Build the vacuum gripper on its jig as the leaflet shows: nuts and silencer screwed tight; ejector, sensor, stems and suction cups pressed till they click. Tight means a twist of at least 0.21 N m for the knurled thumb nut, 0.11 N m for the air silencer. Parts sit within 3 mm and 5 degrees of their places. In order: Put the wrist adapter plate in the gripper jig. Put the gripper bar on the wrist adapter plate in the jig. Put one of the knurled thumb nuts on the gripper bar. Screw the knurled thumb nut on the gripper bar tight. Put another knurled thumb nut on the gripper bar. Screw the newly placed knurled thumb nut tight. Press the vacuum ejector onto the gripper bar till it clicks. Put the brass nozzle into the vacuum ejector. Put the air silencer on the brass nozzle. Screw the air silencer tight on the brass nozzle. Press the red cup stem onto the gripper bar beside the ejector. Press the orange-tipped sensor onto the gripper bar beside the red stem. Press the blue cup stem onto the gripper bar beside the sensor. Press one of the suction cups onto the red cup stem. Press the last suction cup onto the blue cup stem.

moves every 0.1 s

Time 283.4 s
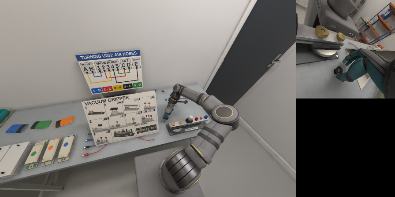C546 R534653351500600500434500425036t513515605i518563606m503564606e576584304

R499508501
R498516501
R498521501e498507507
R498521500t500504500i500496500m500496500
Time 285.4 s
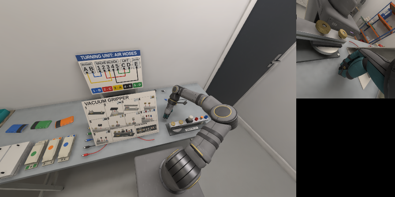C546 R533654352500600500433500425010t512525604i519548606m504548605e576585304

R499442500i499491497
R500435500500502500500t502513496m500495498
R502436501500505500500t502515496i498490497
R504442503500511500500i498490496e493476486
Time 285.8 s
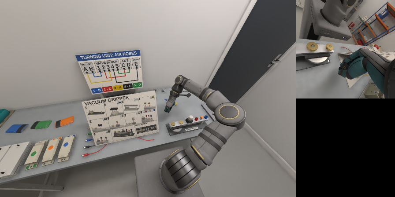C546 R533634352500600501431501428010t513526605i518548606m504548605e574577300

R507454506499516500500
R509468508499521500500i499489496
R510480509499523500500
R511488509500524500500
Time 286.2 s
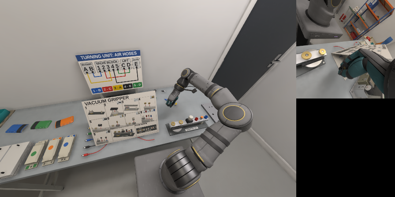C546 R536623354500600500416500446009t513525605i518548606m504548605e573572296

R512492509500524500500
R512495508500524500500
R512496508500524500500
R511497508500524500500
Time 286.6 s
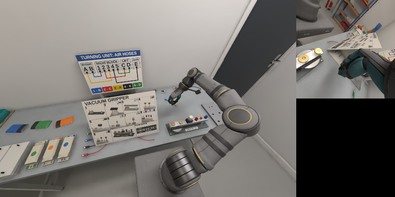C546 R540622357500600500405500470009t513525605i518548606m504548605e575570291

R511497509500525500500
R512497509500525500500
R512496509500525500500
R511497509501524500500
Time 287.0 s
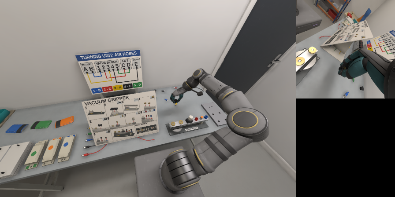C546 R544621360500600499400500498009t513525605i518548606m504548605e575568287

R511497509501524500500e495489486
R511497509501524500500
R511496509500524500500
R512496509500524500500
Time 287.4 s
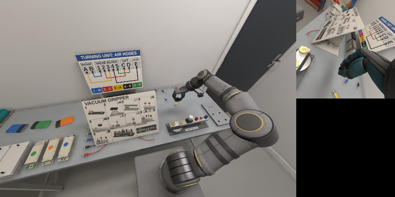C546 R547619362500600500403500525009t513525605i518548606m504548605e573564282

R512496509500524500500
R511497509500524500500
R511497509500525500500
R511497509500525500500
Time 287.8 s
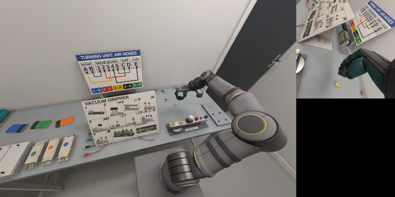C546 R551619365500600499413501550009t513525605i518548606m504548605e571561278

R511497509501525500500
R512496509501524500500
R511497509501524500500
R511496509500524500500
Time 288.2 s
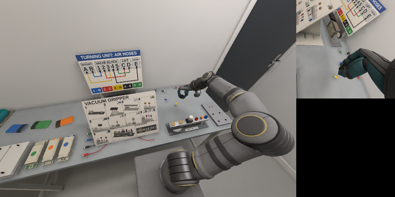C546 R555618368500600500430500572009t513525605i518548606m504548605e567557275

R511497509500524500500
R512496509500524500500
R511497509500524500500e478487498
R511497509500524500500e476487500
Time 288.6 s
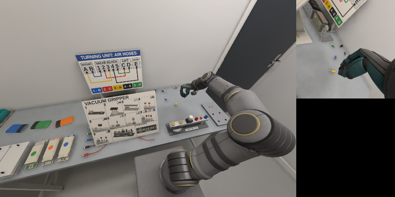C546 R558617371500600500452500588009t513525605i518548606m504548605e562554274

R511497509500524500500
R511497509500525500500t503515495i499490496m500496499
R511497509500525500500
R511496509500524499500
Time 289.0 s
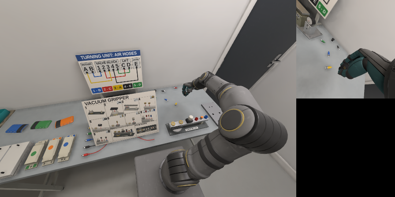C546 R562616374499600499478501598009t514526605i518548606m503547606e554550275

R511496509500524499500
R511496509501524499500
R512496509501524500500
R511496509501524500500
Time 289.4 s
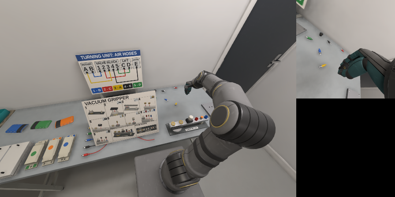C546 R566615376500600500505500600009t514526605i518548606m503547606e548548277

R512496509500525500500
R511497509500525500500
R509497508500521499500
R506498505
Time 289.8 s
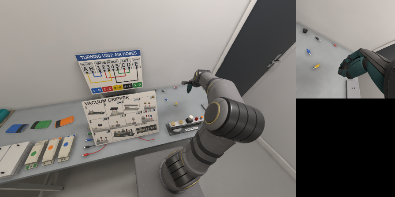C546 R569614379500600500531500595009t514526605i518548606m503547606e545548279

Rt500515495m500496498
hold
hold
hold
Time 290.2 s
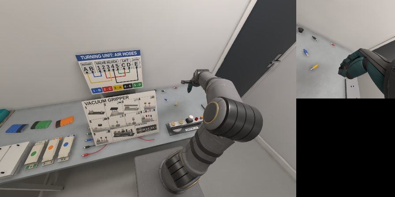C546 R570613379500600500533500594009t513526604i518548606m503547606e545548280

R503504489500496500500e504498490
R507507476500491500500e501496481
R511511462500487500500
R513513455500484500500
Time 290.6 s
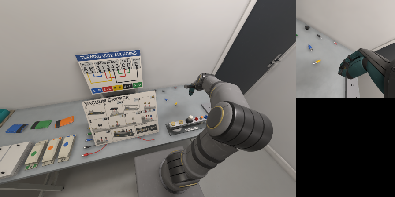C546 R572616371500600500524500597009t513526604i518548606m503547606e545547275

R513514453500483500500
R513515453499483501500e497498475
R513515454499483501500e511502469
R513515452500482501500
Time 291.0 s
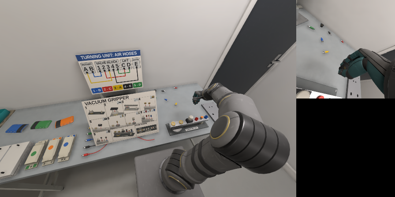C546 R576621356500600500505500600009t513526604i518548606m503548606e543546267

R515516448500481500500
R513522453500483500500
R510529464500487500500
R506533479499492500500
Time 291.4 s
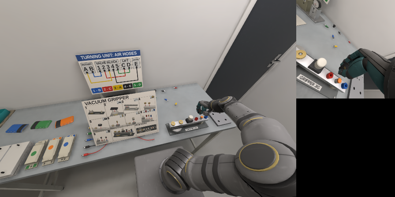C546 R580628342500600501487499599009t513526604i518548606m503548606e552549254

R502532491
R501524497
hold
R500505501
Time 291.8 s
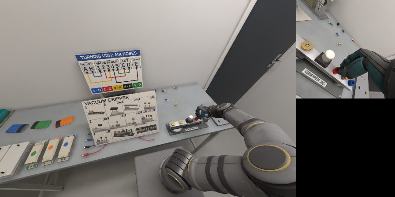C546 R580636340500600500485500599009t513526604i518548606m503548606e557552253

R500501501
hold
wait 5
R500500502
hold
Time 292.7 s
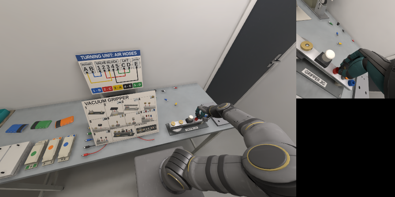C546 R581636340500600500485500599009t513526604i518548606m503548606e557552253

hold
hold
R499501500502500500500
R499503500504500500500
R499504500
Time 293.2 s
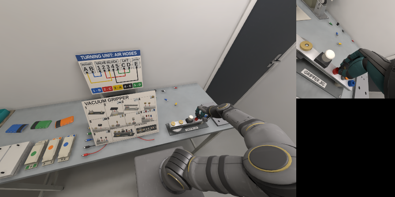C546 R580636341500600501485499599009t513526604i518548606m503548606e558552252

R499504500
R500503501
R499503501
R500503501
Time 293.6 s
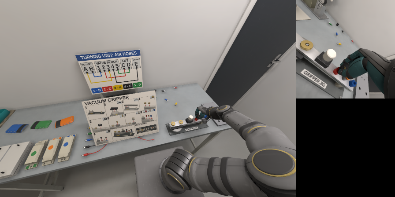C546 R580637341500600503485497599009t513526604i518548606m503548606e559553252

hold
R500502501
R500502501
hold
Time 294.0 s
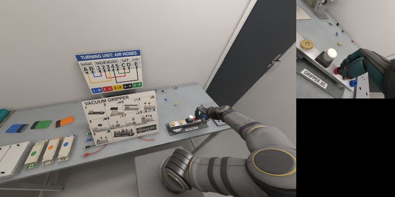C546 R580638341500600503485497599009t513526604i518548606m503547606e559553252

hold
hold
R500502501
R500504501
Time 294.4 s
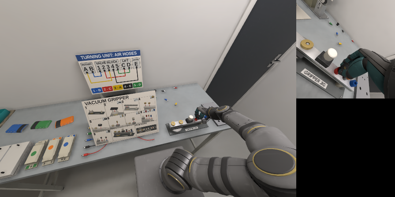C546 R580638341500600503485497599009t513526604i518548606m503547606e559553252

R500505501
R500505501
R500505501
R500505501
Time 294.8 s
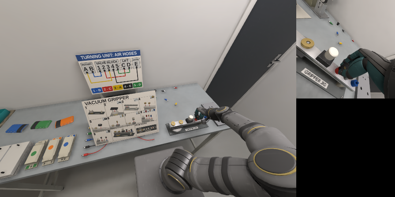C546 R580639341500600503485497599009t513526604i518548606m503547605e560553252

hold
R500504501
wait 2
R500500501
R500498501
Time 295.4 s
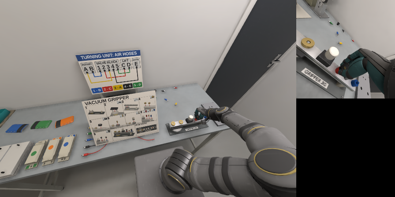C546 R580640341500600503485497599009t513526604i518547606m503547605e561554252

R500497501
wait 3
R500499501t500511497i499493498
Rt500504499i500498499m500499499
Rt500499500i500501500m500501500
R500500501t500499500m500501500
Rt500499500i500501500m500502500
Rt500498500i500502500m500503500
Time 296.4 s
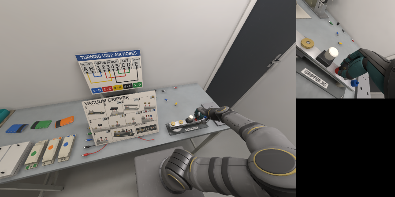C546 R580639340500600503485497599013t513523605i519549606m503549606e560553252

Rt500495500i500507500m500507500
Rt500490499i500513499m500512499
Rt500492500m501511500
Rt500497500i499507500
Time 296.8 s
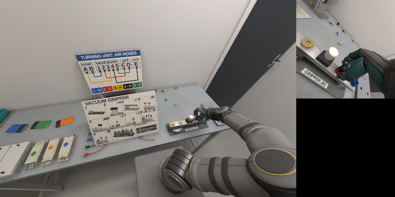C546 R580639340500600503485497599032t513515604i519560605m503560605e560553252

hold
R500494501
R500482501t500501500
R500469501t500499500m500501500
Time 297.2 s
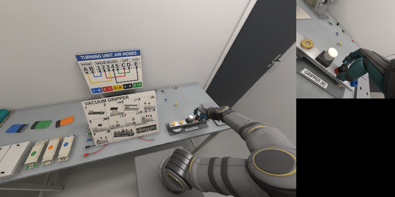C546 R580638340500600503485497599035t513516605i518563606m504563606e559553252

R500460501t500499500
R499462501
R499475501
hold
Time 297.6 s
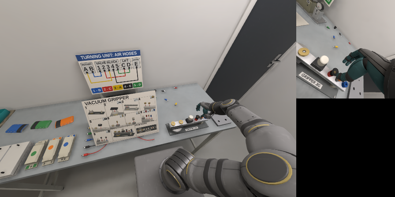C546 R580626341501600503485497599036t513515605i518563606m504564606e553551249

hold
hold
hold
B500497500
B500486500
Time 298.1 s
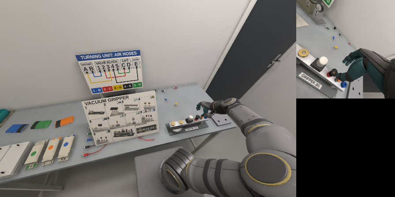C546 R580625341500600503485497599036t513515605i518563606m504564606e553551249

R501500501 B499471501
B498456501
B498446501
B498442501
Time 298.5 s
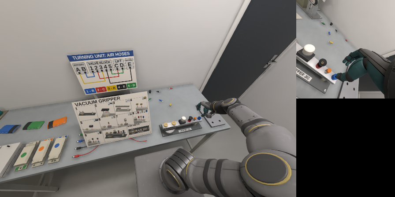C546 R580625341500600503485497599036t513515605i518563606m504564606e553551250

B498445502
B498453501
B498466501
B499483500
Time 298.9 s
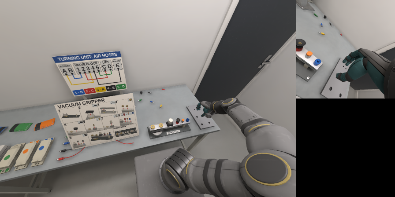C546 R580625340500600503485497599036t513515605i518563606m504564606e552551249

R497499500
hold
hold
hold
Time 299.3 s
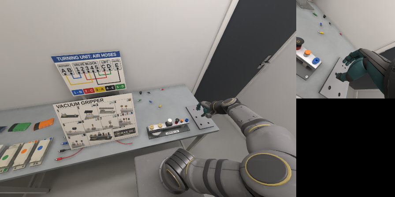C546 R580625340500600503485497599036t513515605i518563606m504564606e553551249

hold
hold
R487500506
R474500512
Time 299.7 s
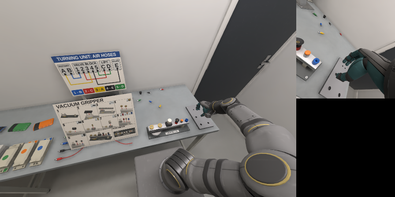C546 R579625341500600503485497599036t513515605i518563606m504564606e552551249

R458500519
R448500524
R441500527
R436500529
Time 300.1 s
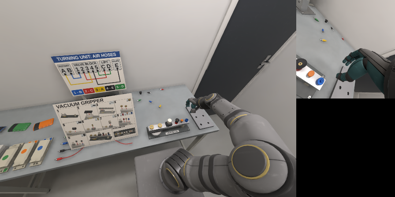C546 R562625349501600503485497599036t513515605i518563606m504564606e548548253

R434500529
R433501530501500501500
R435501532
R437500536
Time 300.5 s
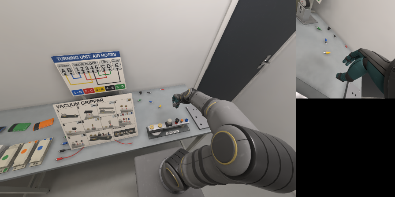C546 R541625359500600503486497599036t513515605i518563606m504564606e541545260

R441500542
R445500548
R449500553
R451500555
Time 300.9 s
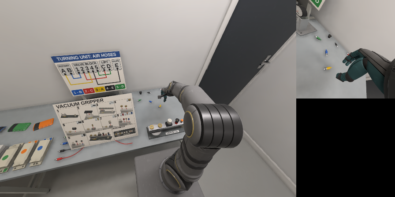C546 R523625374500600503486497599036t513515605i518563606m504564606e530545274

R452500556
R452500556
R453500556
R453499556
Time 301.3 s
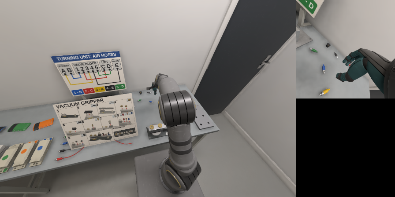C546 R508625392500600503485497599036t513515605i518563606m504564606e516551290

R453499556502500501500
R454499557
R454499557
R455500556
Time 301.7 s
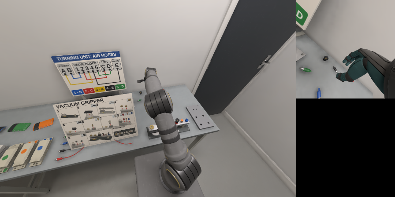C546 R492625410499600504486496599036t513515605i518563606m504564606e507562304

R456508553
R461519547
R473536533
R486550519
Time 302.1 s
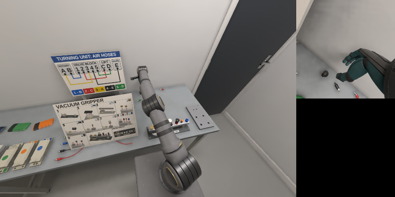C546 R480633423499600504486496599036t513515605i518563606m504564606e503583319

R496554507
R500550502
R501543501
R502534501
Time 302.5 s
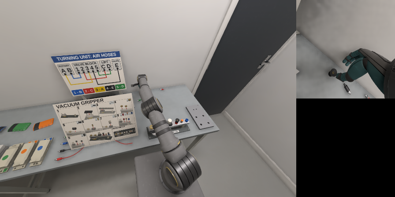C546 R479649425499600505485495599035t513515605i518563606m504562606e502590321

R502522501
R501511501m500502500
hold
hold
